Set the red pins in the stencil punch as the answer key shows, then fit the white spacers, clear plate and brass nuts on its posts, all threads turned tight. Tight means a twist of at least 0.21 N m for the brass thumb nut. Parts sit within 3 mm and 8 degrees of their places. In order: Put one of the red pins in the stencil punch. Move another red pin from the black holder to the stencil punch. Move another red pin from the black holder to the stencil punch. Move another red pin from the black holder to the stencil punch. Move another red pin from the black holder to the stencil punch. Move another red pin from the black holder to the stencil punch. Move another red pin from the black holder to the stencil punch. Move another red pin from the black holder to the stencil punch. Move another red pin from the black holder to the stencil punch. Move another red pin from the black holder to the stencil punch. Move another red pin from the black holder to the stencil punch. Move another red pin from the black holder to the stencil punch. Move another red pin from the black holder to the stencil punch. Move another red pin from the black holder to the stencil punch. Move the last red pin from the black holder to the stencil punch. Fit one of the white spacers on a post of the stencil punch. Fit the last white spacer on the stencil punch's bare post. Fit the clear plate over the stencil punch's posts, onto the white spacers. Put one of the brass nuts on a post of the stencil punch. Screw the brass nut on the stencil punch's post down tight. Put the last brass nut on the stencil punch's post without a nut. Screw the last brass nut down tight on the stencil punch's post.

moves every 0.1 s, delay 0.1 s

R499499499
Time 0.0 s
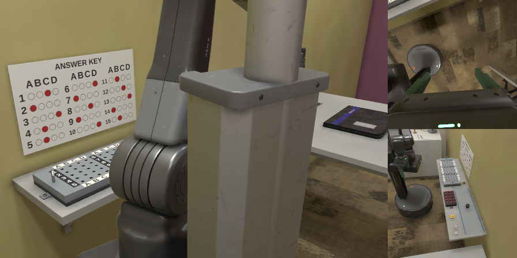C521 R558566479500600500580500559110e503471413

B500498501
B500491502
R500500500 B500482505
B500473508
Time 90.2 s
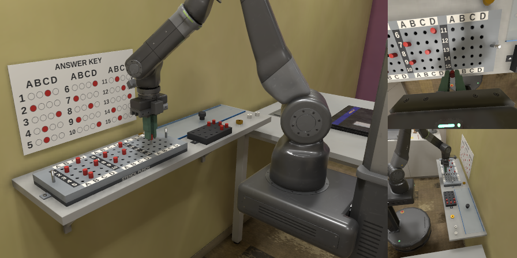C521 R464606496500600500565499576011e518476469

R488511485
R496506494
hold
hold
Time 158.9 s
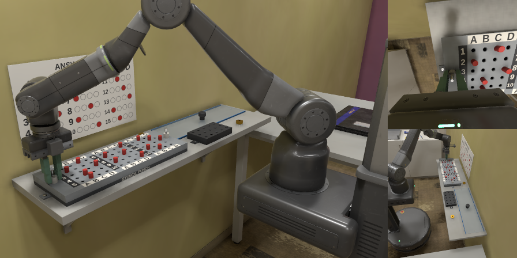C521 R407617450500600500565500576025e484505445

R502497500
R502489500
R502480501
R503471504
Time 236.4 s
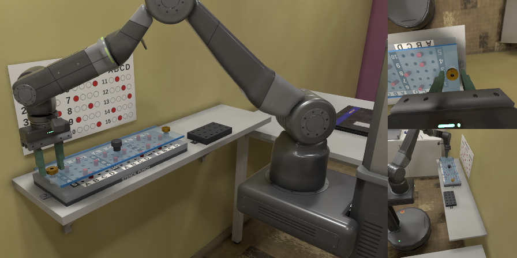C521 R407610450500600500442501419038e486503445

R501499501500467501500
R501499500
hold
R501499500500500500477
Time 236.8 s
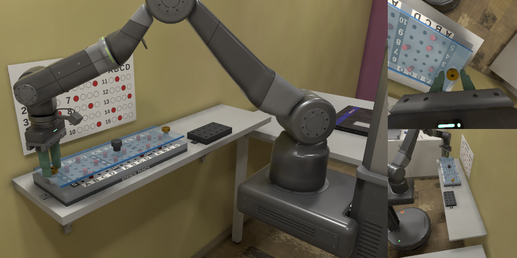C521 R407610450500600500488500401038e486503445

hold
hold
hold
hold
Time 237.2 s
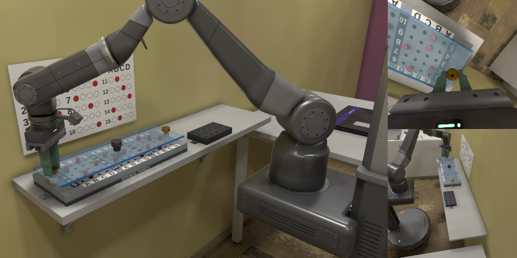C521 R407610450500600500488500401027e486503445

hold
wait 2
R502498500500523500500
R502498500500546500500
R502498500500555500500
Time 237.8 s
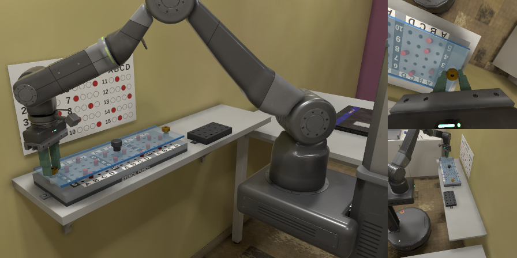C521 R407610450500600500466500406027e486503445

R502499500500556500500
R502498500500556500500
R502498500500556500500
R502498500500556500500
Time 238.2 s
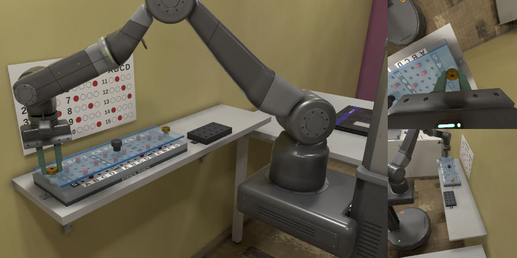C521 R407610450500600500408500460027e486503445

R502498500500556500500
R502498500500556500500
R501498500500556500500
R501498500500556500500
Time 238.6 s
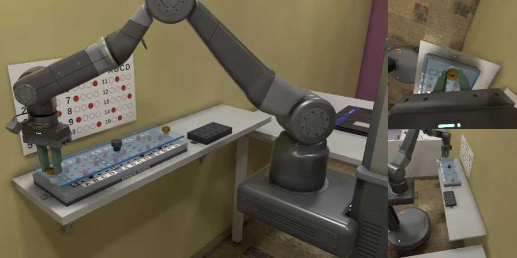C521 R407610450500600500409500540027e486503445

R501498500500556500500
R501498500500556500500
R502499500500556500500
R502499500500556500500
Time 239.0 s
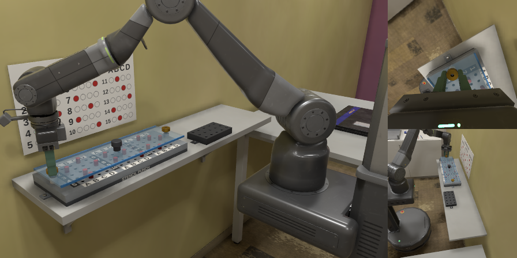C521 R407610450500600500467500595027e486503445

R502499500500556500500
R502498500500556500500
R502498500500556500500
R502498500500556500500
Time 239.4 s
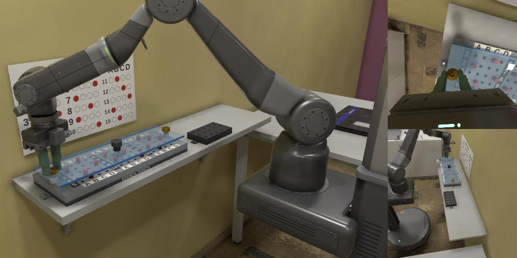C521 R407610450500600500547500588027e486503445

R501498500500556500500
R501498500500556500500
R502498500500556500500
R502498500500556500500
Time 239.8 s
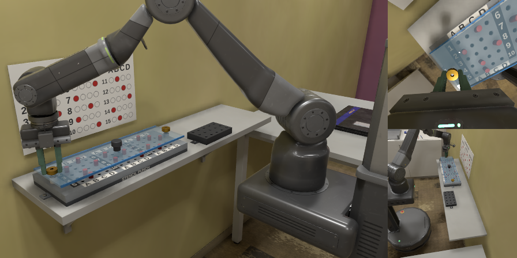C521 R407610450500600500597500525027e486503445

R502498500500556500500
R502499500500556500500
R502499500500556500500
R502498500500556500500
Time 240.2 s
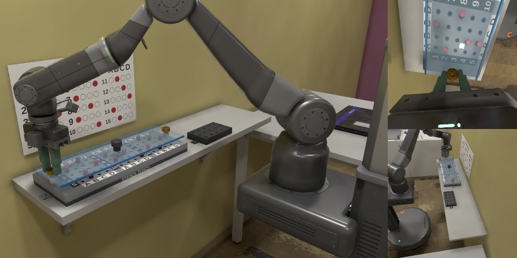C521 R407611450500600500584500446027e486503445

R502498500500552500511
R502498500500533500500
R502498500500513500500
hold
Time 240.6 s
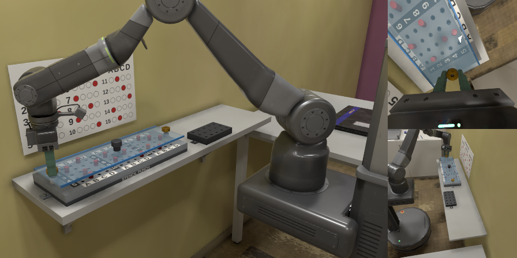C521 R407611450500600500539500408027e486503445

hold
hold
R501500500500496500500
R501500500500477500500
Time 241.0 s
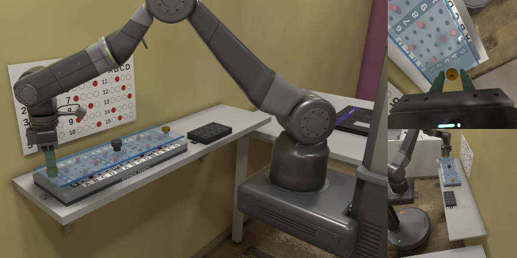C521 R407610450500600500539500408038e486503445

R501499500500456500500
R501499500500446500500
R501499500500444500500
R501499501500444500500
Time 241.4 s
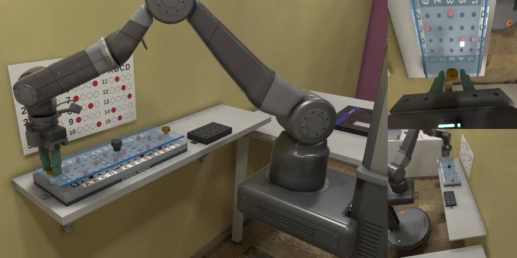C521 R407610450500600500586500448038e486503445

R501498501500444500500
R501499500500444500500
R501499500500444500500
R502499500500444500500
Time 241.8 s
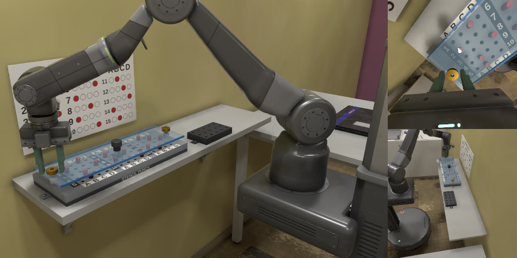C521 R407610450500600500596500528038e486503445

R502498500500444500500
R501499500500444500500
R501499500500444500500
R501499500500444500500
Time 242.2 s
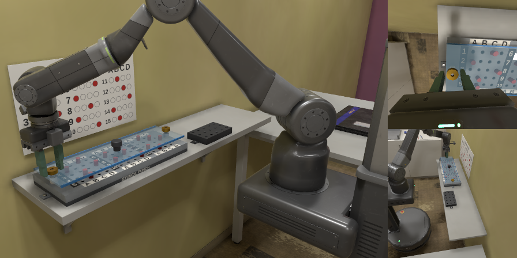C521 R407610450500600500545500589038e486503445

R502499500500445500500
R502499500500445500500
R501499500500444500500
R501499500500444500500
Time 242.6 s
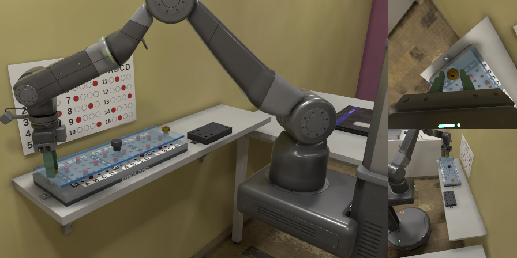C521 R407610450500600500465500594038e486503445

R501499501500444500500
R501499501500444500500
R501499500500444500500
R502499500500444500500
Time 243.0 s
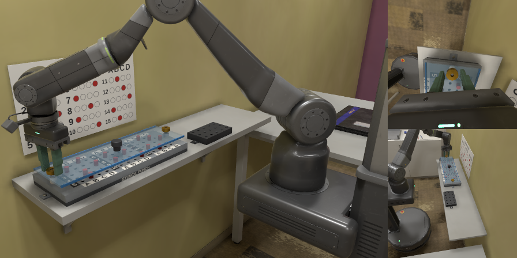C521 R407610450500600500408500538038e486503445

R502498500500444500500
R501498500500444500500
R501499500500444500500
R501500500500444500500
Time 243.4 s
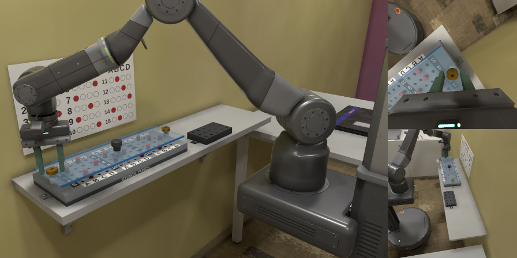C521 R407610450500600500409500458038e486503445

R502499500500444501500
R501499500500444501500
R501498500500448500500
R501499500500467500500
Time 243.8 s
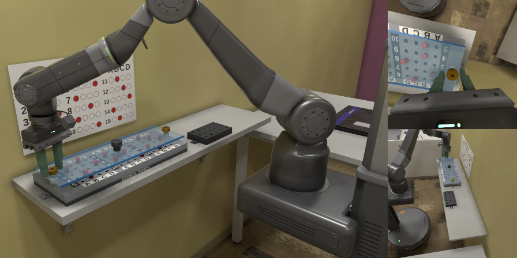C521 R407610450500600500469500405038e486503445

hold
R502499500500498500500
R501499500500500500478
R501499500
hold
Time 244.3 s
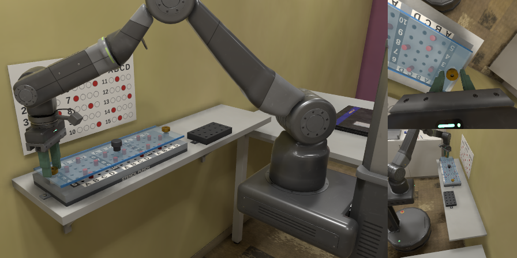C521 R407610450500600500488500401038e486503445

hold
hold
hold
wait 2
R501499500500523500500
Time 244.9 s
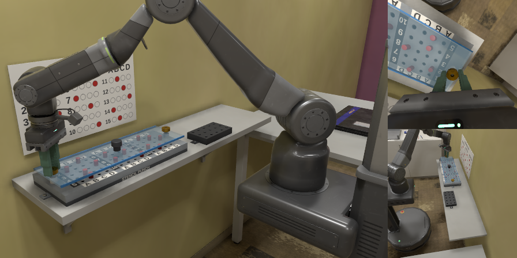C521 R407610450500600500488500401029e486503445

R501499500500546500500
R501499500500555500500
R501499500500555500500
R501499500500556500500
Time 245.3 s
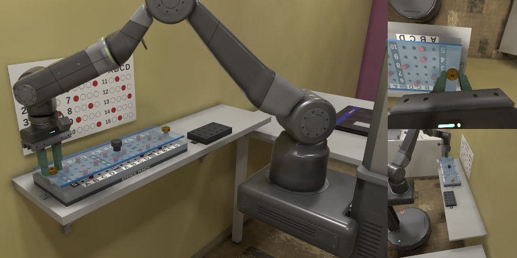C521 R407610450500600500439500420029e486503445

R501499500500556500500
R501499500500556500500
R501499500500556500500
R502499500500556500500
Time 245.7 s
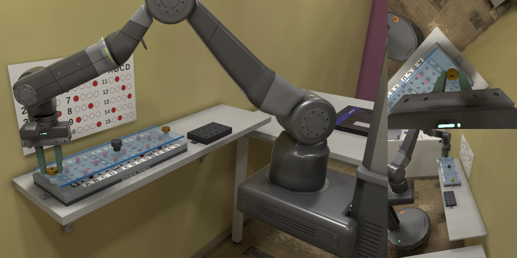C521 R407610450500600500401500490029e486503445

R502499500500556500500
R502499500500556500500
R502499500500556500500
R502499500500556500500
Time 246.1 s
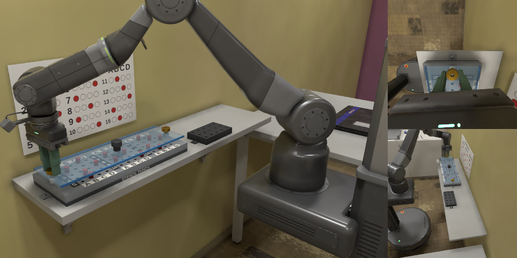C521 R407611450500600500425500566029e486503445

R502499500500556500500
R502499500500556500500
R502499500500556500500
R502499500500556500500
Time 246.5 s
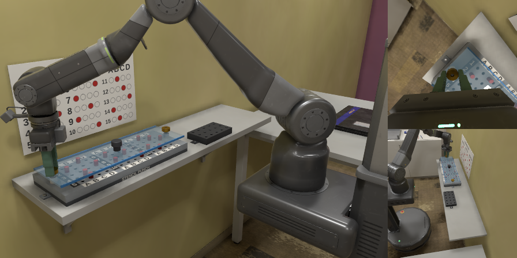C521 R407611450500600500498500600029e486503445

R502499500500556500500
R502499500500556500500
R502499500500556500500
R502499500500556500500
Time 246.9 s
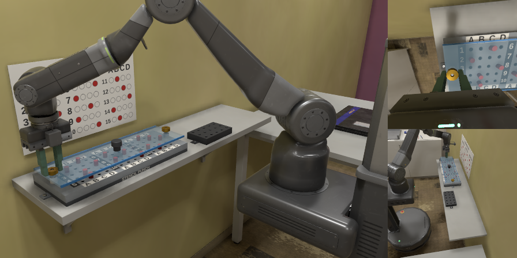C521 R407611450500600500572500570029e486503445

R502499500500556500500
R502499500500556500500
R502499500500556500500
R502499500500556500500
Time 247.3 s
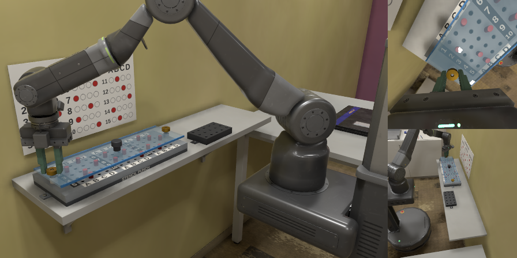C521 R407611450500600500600500495029e486503445

R502499500500556500500
R501499500500556500500
R501499500500552500510
R501499500500533500509
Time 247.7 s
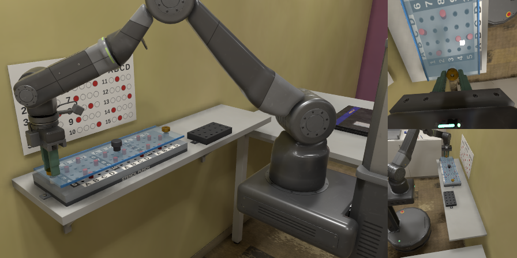C521 R407611450500600500564500423029e486503445

R501499500500513500500
hold
hold
hold
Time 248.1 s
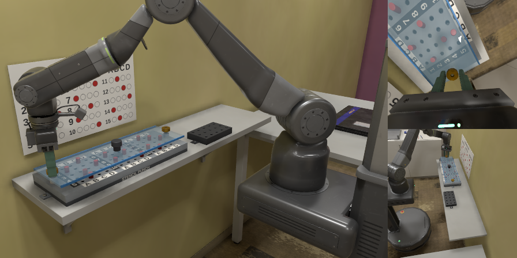C521 R407611450500600500539500408038e486503445

R502499500500496500500
R502499500500477500500
R501499500500456500500
R501498500500446500500
